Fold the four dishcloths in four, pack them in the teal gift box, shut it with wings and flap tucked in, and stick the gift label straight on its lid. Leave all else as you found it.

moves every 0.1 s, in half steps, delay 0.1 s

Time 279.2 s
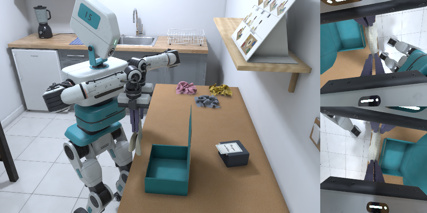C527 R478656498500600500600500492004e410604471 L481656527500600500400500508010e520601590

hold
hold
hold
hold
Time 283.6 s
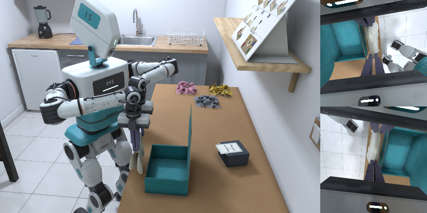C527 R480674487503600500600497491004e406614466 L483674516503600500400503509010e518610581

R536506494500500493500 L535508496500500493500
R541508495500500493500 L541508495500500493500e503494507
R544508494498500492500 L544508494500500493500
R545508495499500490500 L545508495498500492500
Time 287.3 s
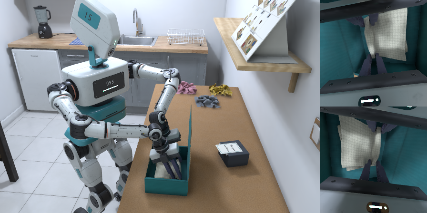C527 R527710482540591497591460492021e426636475 L529710511541591496409541508020e522625583

R515500498 L517502499
R513500498499500497500 L514502499499498497500
R504492500 L509496501
R496484500 L499486502500500500500
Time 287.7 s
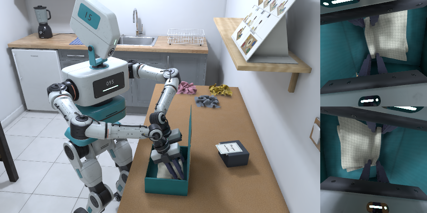C527 R530710482543590496590457492021e427637475 L532710511543590496410543508020e521625582

R488470500502500501500 L490472501
R483462501501500503500 L484460500501500503500
R480458502500500504500 L481454500500500504500
R477456503501500506503 L479454504501500506500
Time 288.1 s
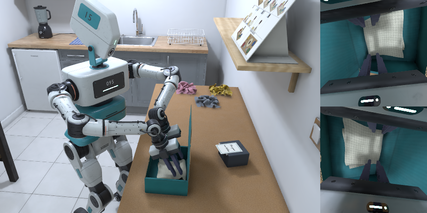C527 R527703482542591496590458492021e425634474 L529703511542591496410542508020e522622583

R475454503502500508500 L476454504500500507500
R470452503504500509506e491466495 L472452507499500509500e501468510
R464448506504498512500 L468448511499502513500
R458444507507498516503 L466442514497502517500
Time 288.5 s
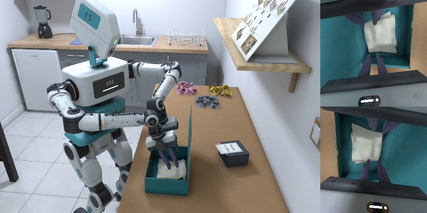C527 R521692483537593498593463491027e422628472 L524693513536593496407537508020e522616585

R457442509507498519500 L463442515496502518500
R456444506509498520503 L463444517497500520500
R458450507507498519500 L465448519497500520500
R462454505506500518504 L467454515496502518500
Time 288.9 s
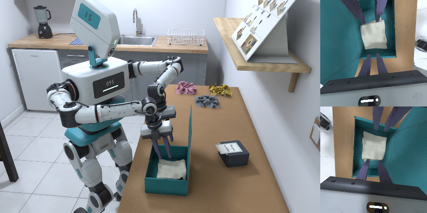C527 R511680484524597504597476491033e421621471 L516680516523597492403524508020e525611591

R471464506505500515500 L474464512498502515500
R478476505505498510500 L483474508498500511500
R489488503 L491488504
R497496501501500503500
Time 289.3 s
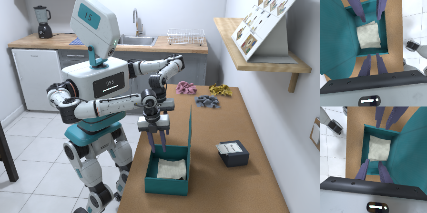C527 R505673485515599507599485491037e421617472 L511673518513599490401514509020e527609596

R500500500 L500500500
hold
hold
hold
R494498506e494490499 L495498511501500503497
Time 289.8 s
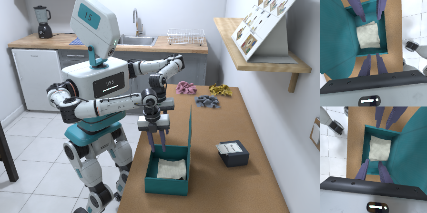C527 R505673485514599507599486491037e421617473 L511673519513599490401514509020e527609596

R485498512499500502500 L491496523502500504496e506492518
R478496517498500503500 L490494531502500504500e509490524
R472494518498500503500 L489494538502500504500
R469492523498500503500 L489494545501500506500
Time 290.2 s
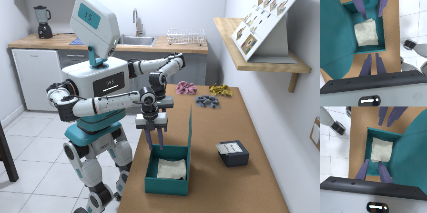C527 R501672488513599506599488491037e420615472 L509672524511599491401512509016e528608599

R466492528499500506500 L490494550503500507496
R463492529498500508500 L494496552504500505500
R461492530498500508500 L494496552504500505500
R460492532497500505500 L494496552504500505500
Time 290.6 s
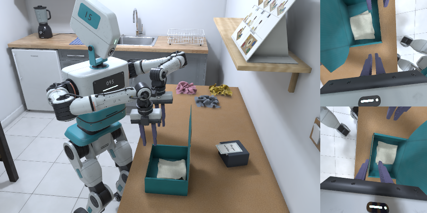C527 R494670494509599504599491491037e416613471 L507671535507599493401508509012e531608608

R460492532497500505500 L501498552504500505497
R461492530499500506500 L507502554
R463492529499500506500 L513504555502498504500e509502555
R464492527499500506500e492482502 L522506560504496505500
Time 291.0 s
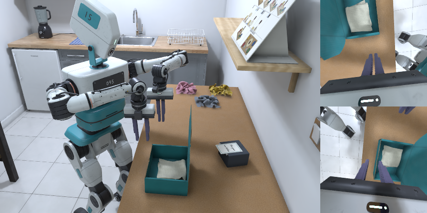C527 R485669501505600502599495491037e413611470 L507671546505600494401505509008e534609618

R465492526499500506500e492482502 L530508563505496503500
R472494523499500506500 L535512566503496502500
R477496519 L537514565503496502503
R482496515498500503500 L541514563505494503503
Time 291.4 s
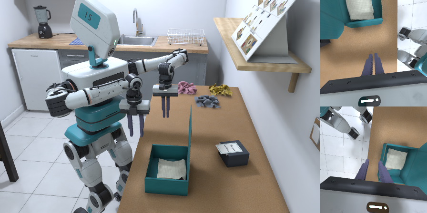C527 R478667506502600501600498491037e412608470 L514673560502600497400502506008e535611632

R485496509 L541512560505494503492
L538512554503496502500
L533512546502496501500
L526508535503496499500
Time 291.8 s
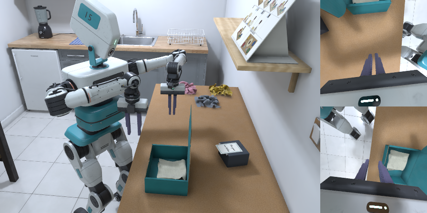C527 R476666508501600500600499491037e411608470 L523675573500600499400500502011e534616646

L519506526
L511504513
hold
hold
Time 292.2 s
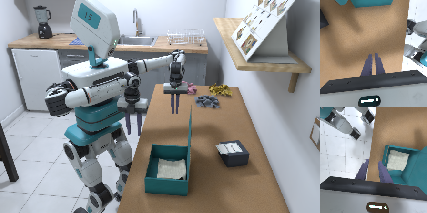C527 R476666508501600500600499491037e411608470 L526677578500600500400500501011e533618652

hold
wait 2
B500500503
B502500512
B504500525
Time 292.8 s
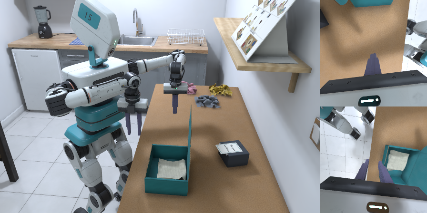C527 R476666508501600500600499492037e412608470 L526677578500600500400500500000e533618652

R502500501 L502500501499498502500 B505500538
B506500550
R501500503 L501500503 B507501559
B508501566
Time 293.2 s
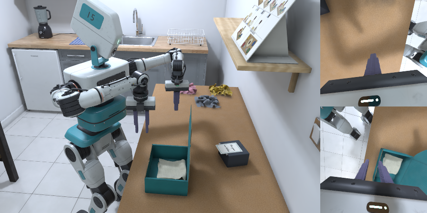C527 R486666514501600500600499502037e426608469 L528676589500600500401500489000e527618664

R502500501 B509501572
B510500575
B510500574
B509501571
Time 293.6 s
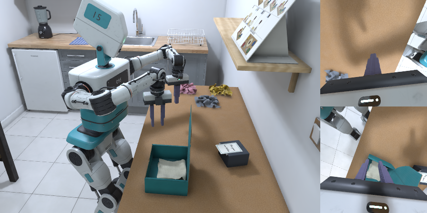C527 R505666530500600500597500524037e456608474 L530677612500600499405500468000e512618685

B508501567
L499500502 B507500560
R500500500500500500500 B506500551
B505500540
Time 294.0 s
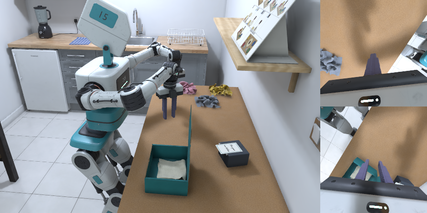C527 R518666549500600500590500543037e482608483 L526677634500600499414500449000e494618702

L501500498 B504500528
R498500499 B502500515
R498500496 L500500496
R499500497
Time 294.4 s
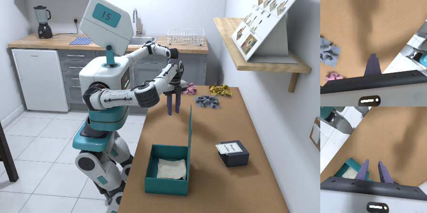C527 R523666558500600500586500551037e493608489 L523677643500600499419500441000e485618708

hold
hold
hold
hold
L517508510
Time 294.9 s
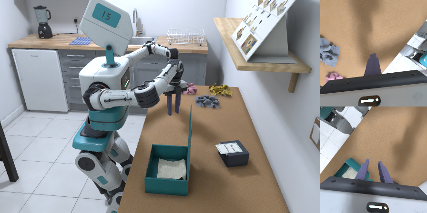C527 R523666557500600500586500551037e493608489 L523677643500600500419500441000e485618708

L537516520500498500500
L552524530
L562530536500498500500
L573534542500496500500
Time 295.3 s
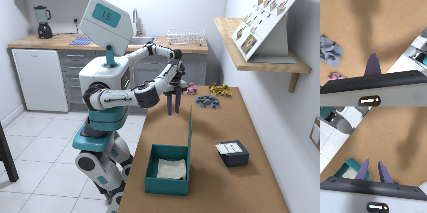C527 R523666557500600500586500551037e493608489 L530680647500600499419499441000e486620707

L581536545501496498500
L586538548501496498500
L586538548501496498500e524508480
L584538547501496498500e527504475
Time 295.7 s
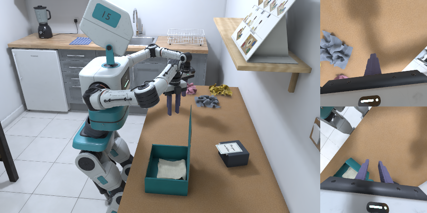C527 R523666557500600500586500551037e493608489 L547688656499600499421499438000e490623705

L581536545501496498500
L574532540
L563526534502498497500
L548520525
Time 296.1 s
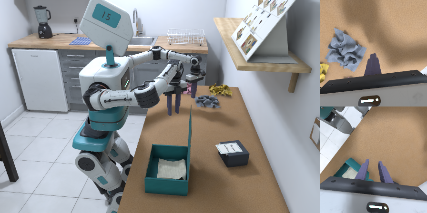C527 R523667557500600500586500551037e493608489 L564696666498600500423498436000e497626698

L533514518499498497500
L520506510
hold
hold
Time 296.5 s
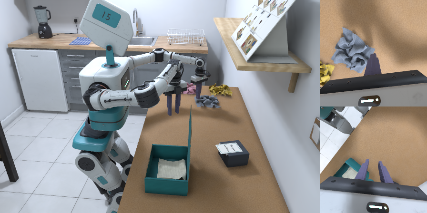C527 R523666557500600500586500551037e493608489 L572699671499600499424499435000e500628694

hold
L503512502
L511526502
L515536502
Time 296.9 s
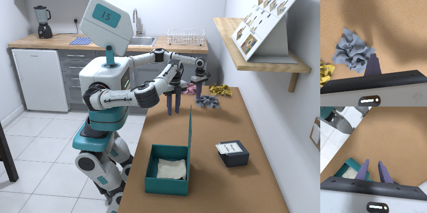C527 R523666557500600500586500551037e493608489 L572700671500600500424500435000e501628694

L515540502
L511540502
L508534502
L504526500
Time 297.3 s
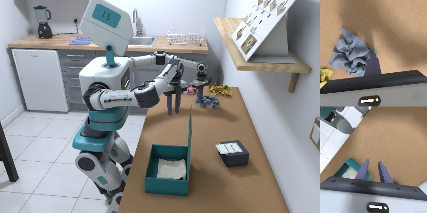C527 R523667557500600500586500551037e493608489 L575708671500600500424499436000e503632691

L503522499
L500518500
L500512500
L497506498
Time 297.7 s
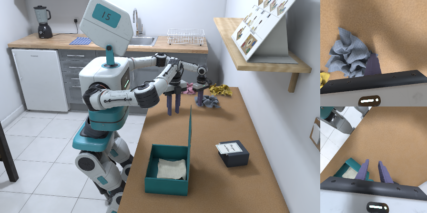C527 R523666557500600500586500551037e493608489 L576713671500600500424500436000e504635690

L494504494
L491504488
L485504482e500492504
L482504472502504501500
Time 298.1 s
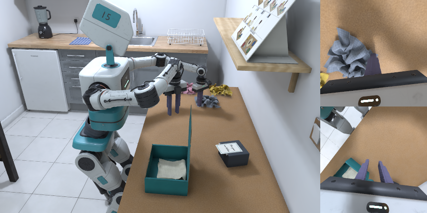C527 R523666557500600500586500551037e493608489 L575713670500600500424500435000e503635690

L477504465
L472504457499506502500
R502502501500502500500 L468504452499508502500
R503504499 L467504447499508502500
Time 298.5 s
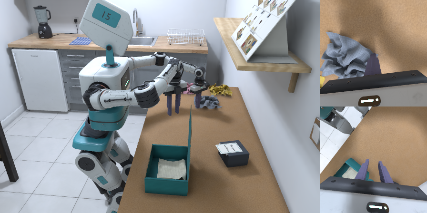C527 R523667557500600500586500551037e493608489 L570713663501600501422501438000e502633692

R503508499500504500500 L466504444499508502500
R504510498500506500500 L466504441499508502500
R504510498500506500500 L464504440499508502500
R506512499500506500500 L463504438499510502500e509494489
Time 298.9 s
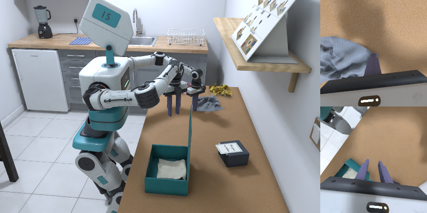C527 R523668557500600500587500548037e493608489 L564713652501600501418501442000e502633692

R506514499500508500500 L465504439499510502500
R506514499500508500500 L467504442499508502500
R507514500500508500500 L469504443499508502500
R507516500500510500500 L471504444499508502500
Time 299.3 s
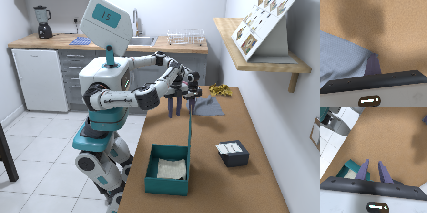C527 R524671557500600500590500544037e493610488 L557713639501600501415501448000e503632690

R506516499500510500500 L472504446499508502500
R507518497500510500500 L473504441499508502500
R508518498500510500500 L472504438499508502500
R508518498500510500500 L471504436499508502500e518500467
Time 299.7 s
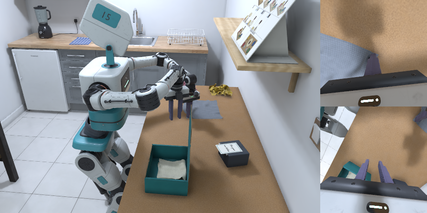C527 R526674556500600500593500537037e494612489 L551713628501600500412501453000e506633686

R506516499500510500500 L471504436499508502500e519494465
R506516499500510500500e502504501 L471504436499508502500e517500461
R507516497500510500500e502500501 L473504437499508502500e517506461
R508516498500510500500 L474504439499508502500e516502463
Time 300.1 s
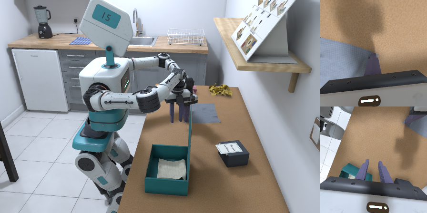C527 R527678556500600500596500529037e494613489 L546713614500600500409500458000e510632679

R506518499500508500500 L474504442499508502500
R506512499500508500500 L477504446500508500500
R506510499500508500500 L479504450500506500500
R506512499500506500500 L481504455499506502500
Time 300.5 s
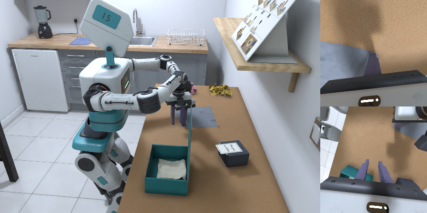C527 R529681556500600500597500523037e495615489 L541713602500600500407501463000e513632670

R504510500500504500500 L485504463499506502500
R503508499500504500500 L487504471
R503506499500504500500 L491504480
L494504487499502502500
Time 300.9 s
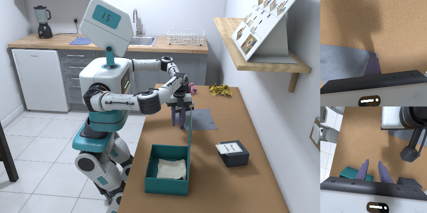C527 R529683556500600500598500519037e495616489 L538713594500600500406500466000e515633664

hold
L498504499
hold
L500502500
L500492500500500500500
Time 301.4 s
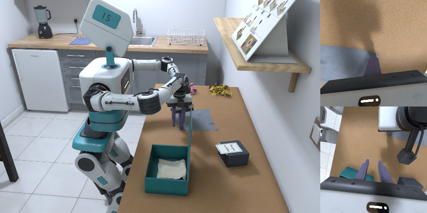C527 R530684556500600500598500518037e495616489 L537713592500600500406500467000e515633663

L499478502
R499502502 L501468503e500476504
R500502504 L500466504500500500510
R501504506 L499470513500502500508
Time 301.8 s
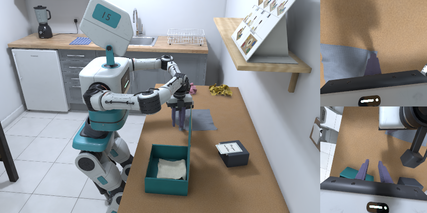C527 R530684556500600500598500518037e495615489 L537708593500600500406500467000e515631664

R500504507 L496476526500504500514
R502504513 L495476542500506500500
R501506517 L492478559500508500510
R506512525500502500500 L491480572500510500500
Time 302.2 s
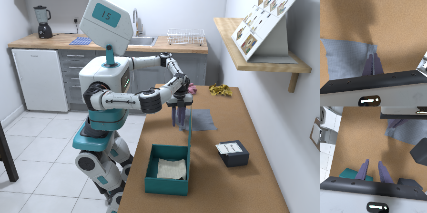C527 R530685558500600500598500518037e496615491 L536703600500600500405500470009e513627669

R508514533 L489480580502510501508
R507518542500504500500 L488482584501512503500
R508520547 L488486584499512502506e458492573
R511524551501504498500 L489492580500510500500e457488563
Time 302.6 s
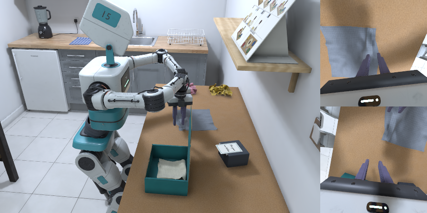C527 R531688566499600500599501516037e499617497 L534699617500600500402500478034e506626685

R511524554501504498500e517510548 L488496573502510501500e459496555
R510524556500504500500 L490498569502510501500e460504550
R512522557500504500500 L491500567500508500500
R510526553501504498500 L490508569502508501500
